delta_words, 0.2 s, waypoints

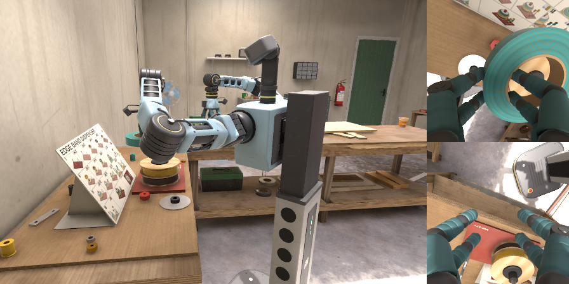R -7 250 1283, 0 100 0, 51 0 -86, 50, tips 19 -33 131, 19 33 131, -19 32 131, -19 -33 131. L -230 237 904, -11 98 16, -51 -19 84, 26, tips 19 21 129, 19 -21 130, -19 -21 130, -19 21 130. Base. Camera 1322, 0 26 97, 100 -2 0

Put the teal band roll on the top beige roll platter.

R left 1 tipaway 0 close 1t500500500i500500500m500500500r500500500 L right 11 down 14 away 72 tipaway 1 close 15t500469483i499547465m499547465r500454466
